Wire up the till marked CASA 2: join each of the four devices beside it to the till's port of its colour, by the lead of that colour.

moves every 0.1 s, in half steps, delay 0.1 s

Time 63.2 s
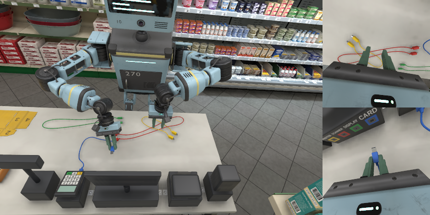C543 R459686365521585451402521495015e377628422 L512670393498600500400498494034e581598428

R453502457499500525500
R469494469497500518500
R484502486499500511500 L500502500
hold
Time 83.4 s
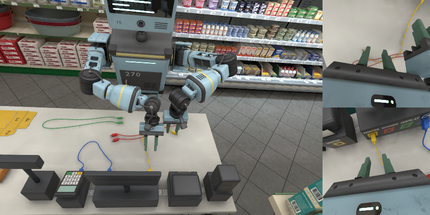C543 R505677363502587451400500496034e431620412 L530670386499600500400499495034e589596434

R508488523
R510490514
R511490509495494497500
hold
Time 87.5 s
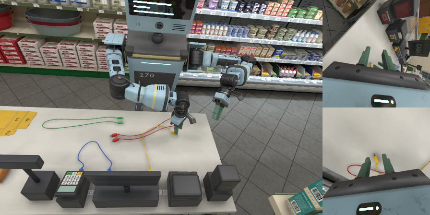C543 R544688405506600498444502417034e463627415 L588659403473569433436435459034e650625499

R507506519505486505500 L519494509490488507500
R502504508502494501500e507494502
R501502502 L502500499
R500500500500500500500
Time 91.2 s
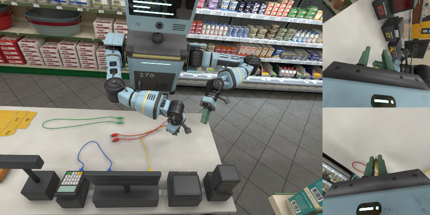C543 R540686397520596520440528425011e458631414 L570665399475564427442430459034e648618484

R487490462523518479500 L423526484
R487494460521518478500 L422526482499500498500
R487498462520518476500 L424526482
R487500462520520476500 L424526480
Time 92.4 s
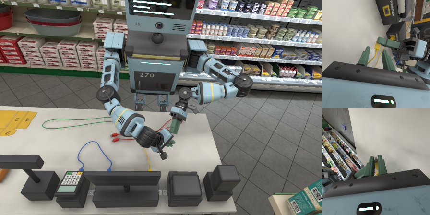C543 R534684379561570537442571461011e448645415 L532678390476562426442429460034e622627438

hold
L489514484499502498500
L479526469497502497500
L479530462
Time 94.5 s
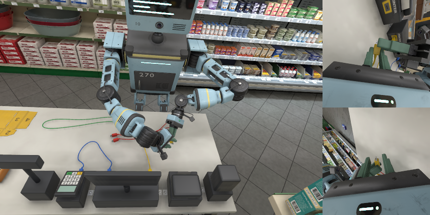C543 R534684379561570538442572461034e448644415 L528685382476562425440430461017e616630434

R478482489
R458466485499500502500 L503500497501502498500
R448468485495508512507e450472491 L515502487505508488500
R448478492491514521508e440468494 L529502477511514480500
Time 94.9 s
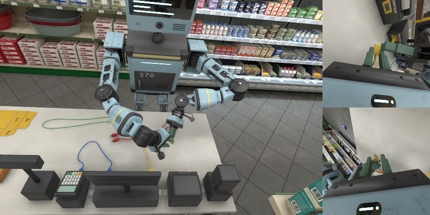C543 R530680377560570537441571461026e445642414 L528685382476562426440430461017e616630434

R447484496488518524500e438468494 L536502473514518475500
R448486498489520526500 L538504471513518473500
R444488499487520529500 L539504470515518473500
R440488500487520529500 L539502468515520473500
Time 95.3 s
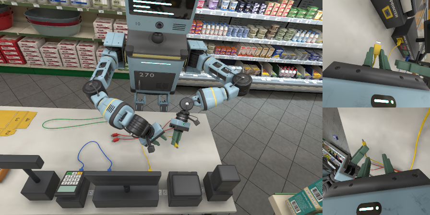C543 R518676376551582524426557464034e432636413 L535686376479572434424445464017e618621435

R438488501490520530500 L538504471513520473500
R438488501492520529500 L538504471511520472500e486462494
R440488500492520531500 L538502471508520471500e481466491
R440488500494520531500e482458503 L537502469506520469500e481472491
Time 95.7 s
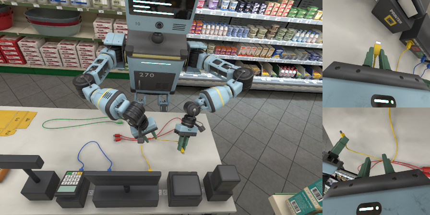C543 R505674376534593510411536473034e422628414 L544687370486582444410466472017e616613434

R442486500494520531500e487458504 L536502471506520469500
R442488500496518530500e489466505 L536502471506520471500
R446492501497518528500e493472504 L532504474505518474500
R456490500496514524500 L527502478504514478500
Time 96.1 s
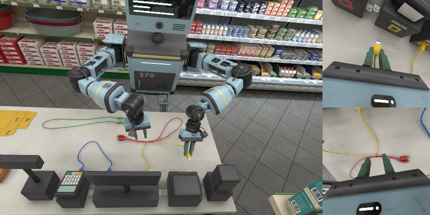C543 R491671376513599502402513486034e418620415 L552687363497586450402488486017e612608432

R473496501498508515500 L517504487502508485500
R488498501 L509500493500504494500
hold
R500498500500500500500
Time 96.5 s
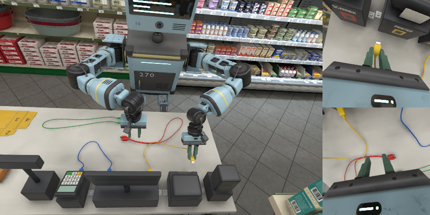C543 R485670376501600499400501493034e418617415 L556688360503587451400500493017e610606431

hold
hold
hold
L478508489
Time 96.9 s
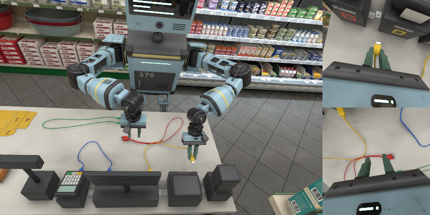C543 R485670376501600499400501494034e418616415 L556688360503587451400500493017e610606431

L457518479
R499502498 L447522475499500498500
L449522473
L456518471500498500500
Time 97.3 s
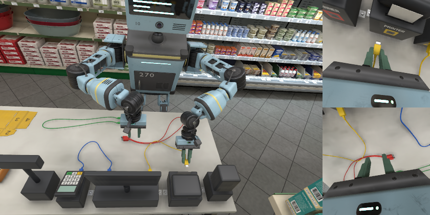C543 R485670376501600499400501494034e418616415 L547691356504587451400501493017e603609426

L469512469e457512481
L484506473
L495502483
L501500489
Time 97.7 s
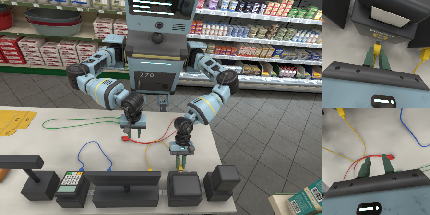C543 R485670376501600499400501493034e418617415 L541694350504587451400500492017e594613422

L502500493
hold
hold
hold
L499500498
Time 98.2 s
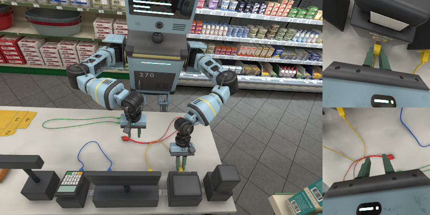C543 R485670376501600499400501493034e418617415 L541694348504587451400500492017e593613422

L500500494500502500500
L499500490
L500500485
L500500484
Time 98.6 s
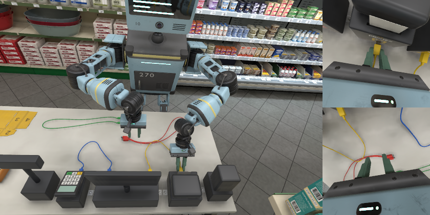C543 R485670376501600499400501493034e418617415 L541694347504587451400500493017e593614422

L501500481
L503500481
hold
hold
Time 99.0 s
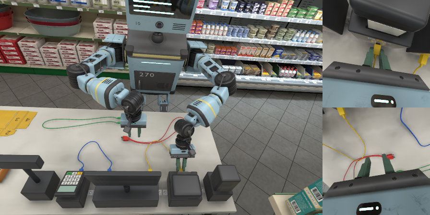C543 R485670376501600499400501493034e418617415 L541693346504588452400500493017e591615421

hold
L502500477
L503500468
L503500468
hold
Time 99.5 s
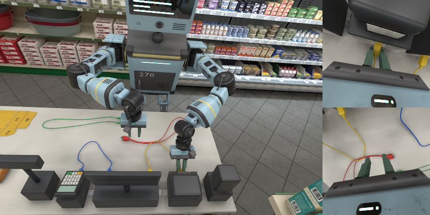C543 R485670377501600499400501493034e418617415 L541694345504588453400501493017e590615421

hold
L501500489
L501500502e507486504
L499500504e505488503
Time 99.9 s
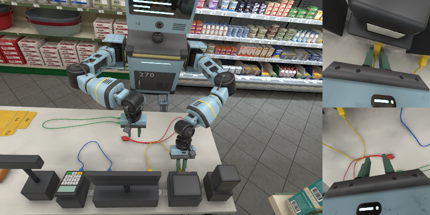C543 R485670376501600499400501493034e418617415 L541694345504588452400500493017e591615421

hold
hold
hold
L500500500
hold
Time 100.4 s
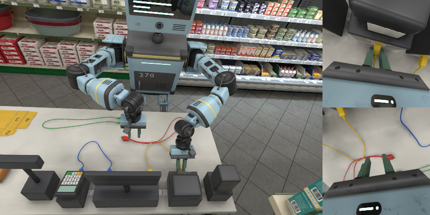C543 R485670376501600499400501493034e418617415 L541694345504587451400500493017e591614421

hold
hold
L501500502500500500517
hold
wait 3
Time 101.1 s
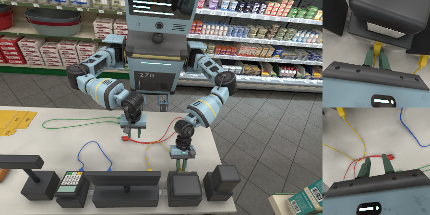C543 R485670376501600499400501493034e418617415 L541694345504587451400500493017e591614421

hold
R500500500500502500500 L500498500
R492508508500518500500 L501482512
R484518517500538500500 L502462529
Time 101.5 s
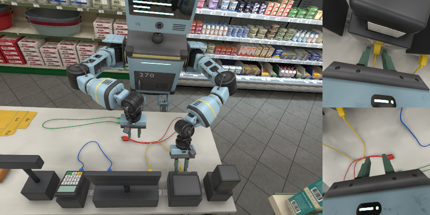C543 R485670376501600499400501496034e418617415 L541693345504587451400500493034e591614421

R477524521500554500500 L508450543500504506500
R472528525501562502500 L518450551500508515500
R472528527501564502500e466508512 L532460555501516527500e596482554
R474528526500564500500e466506514 L540468561502526537500e617498569
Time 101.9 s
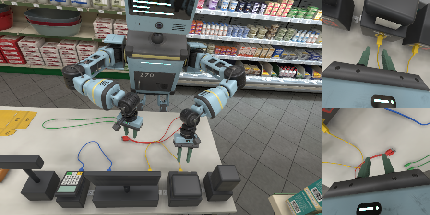C543 R479676381500600499407501536034e412619417 L544683355495587451400493497034e602608426

R472530527500566500500e466508514 L547472566503528541500
R472530527500566500500 L550472567503528541500
R472530525500566500500 L552474568505528540500
R472528525500564500500 L552474568509528539500
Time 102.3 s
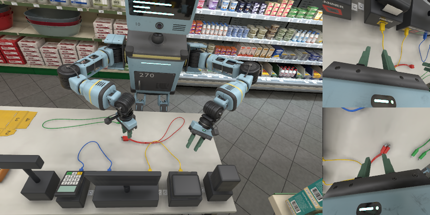C543 R474682387500600499435501576034e404621420 L555677369461582458408464516034e626610444

R472530525500566500500 L554472568513528540500
R472528525500566500500 L552472568513530540500
R475526524502558499500e477506515 L546476560510526537500
R480520518500548500500 L535482544508520529500
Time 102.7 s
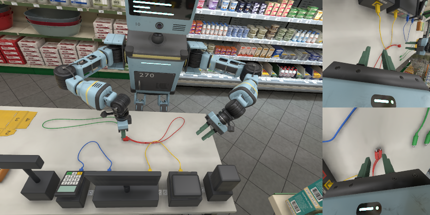C543 R467688392500600499478501598034e398625424 L566671384432569476427438528034e641620463

R484514511501532502500 L522488525505512517500
R493510506501514502500 L510496512
R498502501500504500500 L503500503501502502500
hold
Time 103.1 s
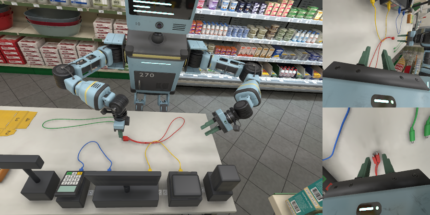C543 R465691394499600499498501600034e395626425 L570669389423562483436430532034e644623469

hold
hold
hold
R486524502500498500485
R474548505
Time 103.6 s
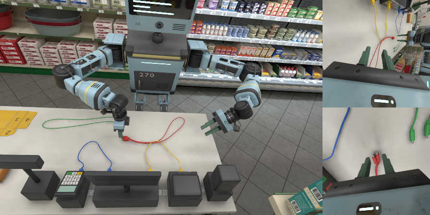C543 R465691394499600499498501600033e395626425 L570669389423562483437430532034e644623469

R485552504
R502538501
R515520500
R516506500
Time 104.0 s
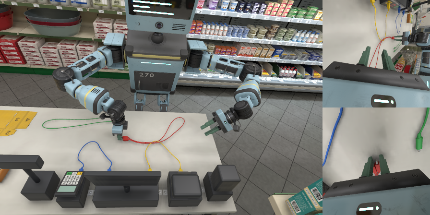C543 R463701395499600499497501600019e394630427 L570669389423562483437430532034e644623469

R513500501
R508500500
hold
hold
